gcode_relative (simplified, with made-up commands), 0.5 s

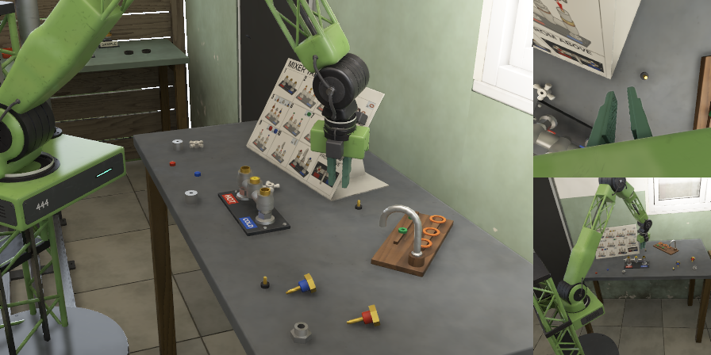R 772 207 50, -3 16 -99, 100 9 -2, 18. Base. Camera 1212 -977 616, -42 81 -40, 89 46 0

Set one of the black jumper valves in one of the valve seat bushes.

G91 G1 X36.5 Y11.7 Z-9.0 A1.9 B-0.9 C9.0 S18.4
